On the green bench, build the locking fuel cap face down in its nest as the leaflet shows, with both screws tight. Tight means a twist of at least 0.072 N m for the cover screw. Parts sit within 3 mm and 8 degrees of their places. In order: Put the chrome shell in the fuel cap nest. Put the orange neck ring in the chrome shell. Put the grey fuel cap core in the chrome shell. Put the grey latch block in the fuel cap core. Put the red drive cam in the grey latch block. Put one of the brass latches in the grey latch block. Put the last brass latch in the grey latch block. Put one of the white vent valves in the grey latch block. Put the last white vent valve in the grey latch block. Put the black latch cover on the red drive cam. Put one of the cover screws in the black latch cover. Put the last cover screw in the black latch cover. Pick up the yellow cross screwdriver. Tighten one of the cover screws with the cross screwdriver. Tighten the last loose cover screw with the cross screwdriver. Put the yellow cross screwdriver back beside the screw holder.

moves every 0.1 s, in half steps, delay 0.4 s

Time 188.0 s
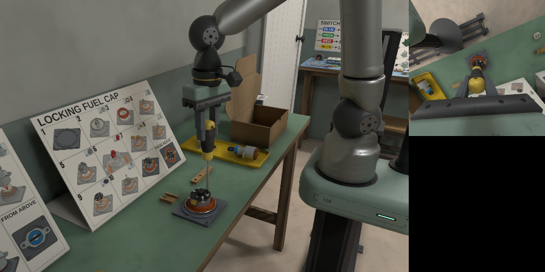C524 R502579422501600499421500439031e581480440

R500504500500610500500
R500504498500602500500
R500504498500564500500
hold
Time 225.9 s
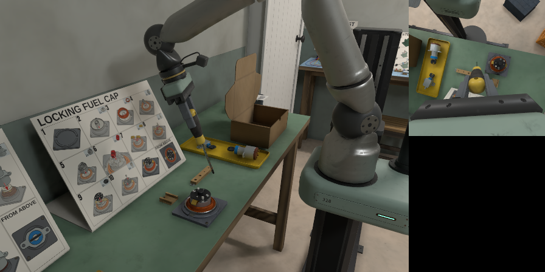C524 R493583452537593499486504401031e553491438

R485516540503434488500
R483514540503436488500
R483514540505440489500
R486520533503450490500
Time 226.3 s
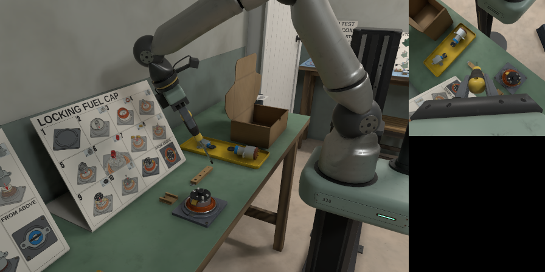C524 R490586461542588521536506407031e546494438

R489524521503462492500
R495532511502480496500
R500538502
R500532500500500500500
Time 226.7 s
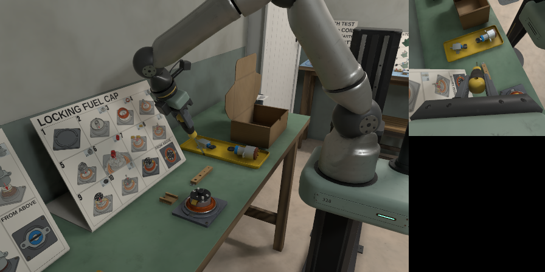C524 R487590470534584543576502435031e545495437

R500522500
R500512500
R500504500
hold
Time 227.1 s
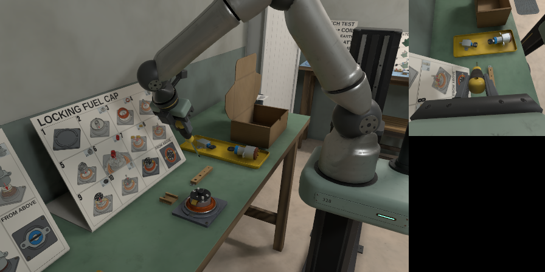C524 R485597473529582550586500449031e542497437

hold
R500504500
R500508498
R497512494496500501500
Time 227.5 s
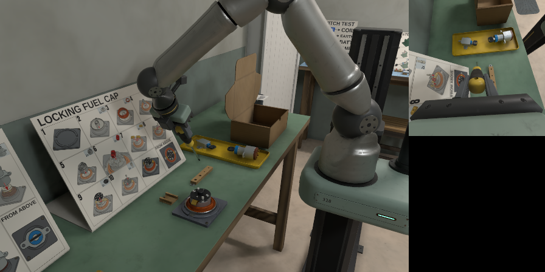C524 R485600473529581550586500449031e541498436

R492518487492500503500
R485530476485500508500
R482540466478500511500
R480548463474500515500
R478552463471500519500
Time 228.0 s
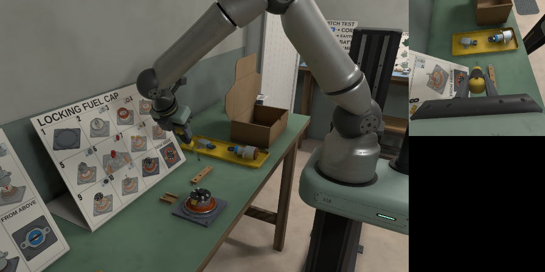C524 R485600472529581550586500449031e540499436

R478556465469500518500
R480558467468500518500
R483558472468500518500
R485560474467500520500
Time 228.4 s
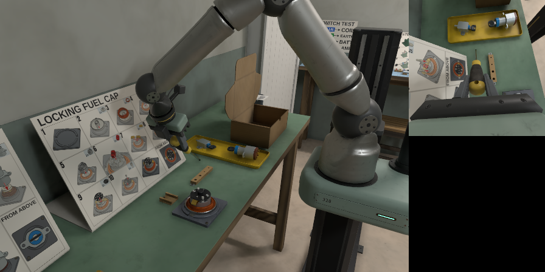C524 R481608466524588540586500450032e539500437

R488556480469500518500
R492550485472500517500
R493538491478500511500
R497526494485500508500
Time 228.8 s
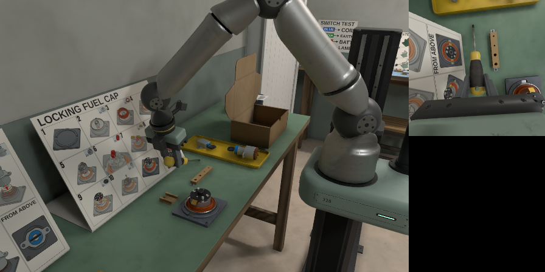C524 R477620459512597521586500450032e536502442

R499518496
R500514498
hold
hold
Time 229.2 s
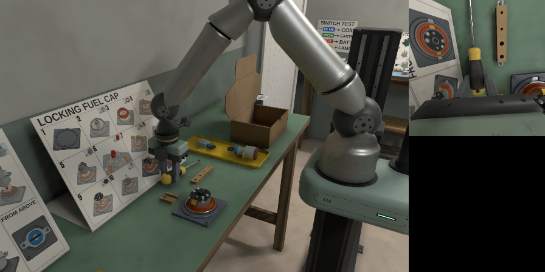C524 R475630456502600504586500450032e534504450

R500512498496500500511
hold
R500512500498500502500
hold
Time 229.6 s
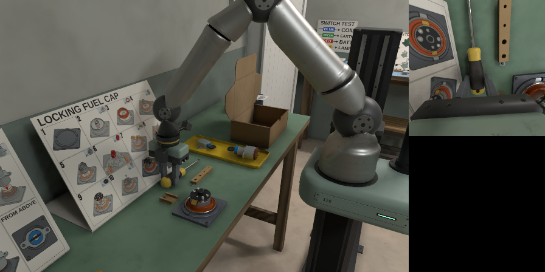C524 R475632455500600501586501450031e534504451

R500492500
R500478500
R500460500
R502442500
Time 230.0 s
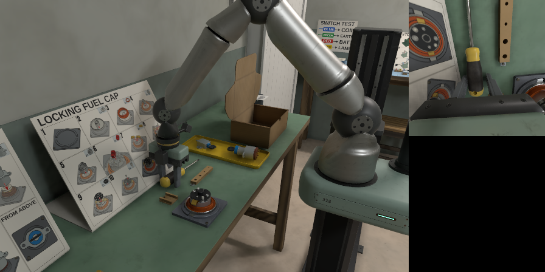C524 R475633455500600500586500450042e533505452

R514434500
R531432498
R545434496
R557432493
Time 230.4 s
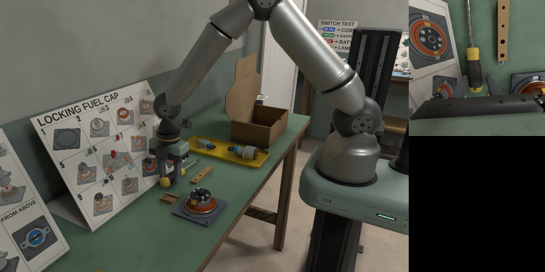C524 R475628455500600500586500450042e536503452

R559438493
R551450494
R539464497
R525476497
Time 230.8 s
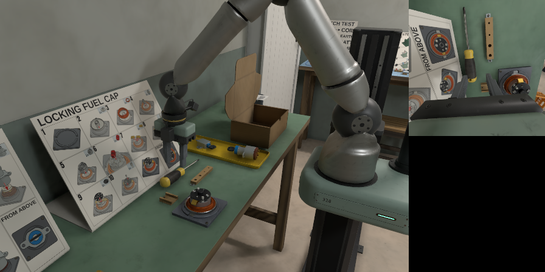C524 R481614455499600500586500450042e548494451

R512488498
R504496499
hold
hold
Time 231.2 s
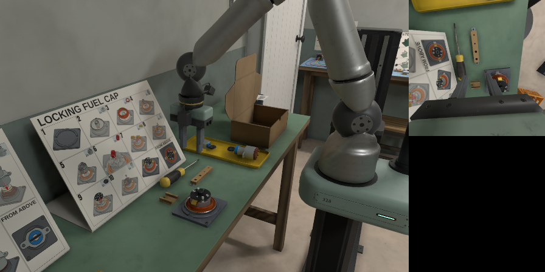C524 R492602454499600500586501450042e562486449

hold
hold
hold
hold
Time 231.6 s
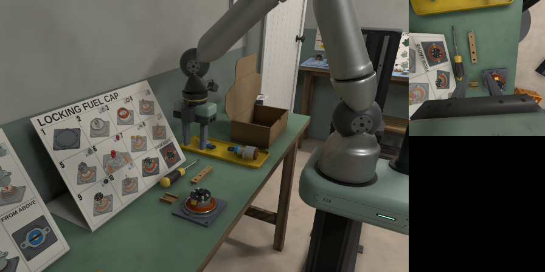C524 R494601453500600500586500450042e564485448

hold
hold
hold
hold
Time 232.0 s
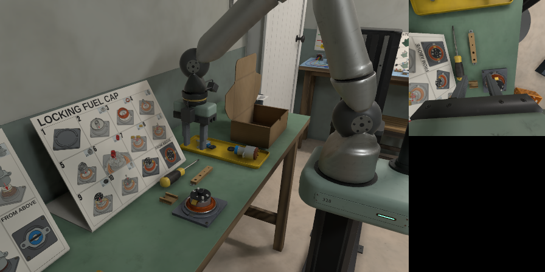C524 R494601453500600500586500450042e564485448

hold
hold
